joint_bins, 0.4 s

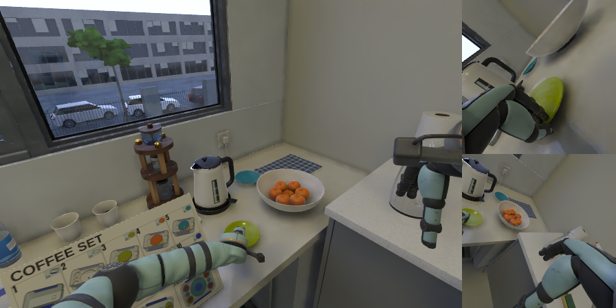R joints 128 65 -84 116 120 -98 110, 457 -98 1186, 0 0 -100, 100 0 0, 81, tips 13 -10 103, 18 89 104, 3 90 105. L joints 56 37 -59 66 26 -62 96, 671 243 768, 25 8 -97, -92 -29 -26, 7, tips 13 -26 105, 17 -44 105, 3 -48 106. Torso joints 237. Base. Camera 153 35 1394, 83 36 -43, 38 -92 -5

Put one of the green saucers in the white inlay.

128 128 128 128 128 128 128 255 128 128 128 128 128 128 128 128 128 136 137 131 141 146 115 122 0 128 125 127 128 131 126 129 129 127 128 128 128 128
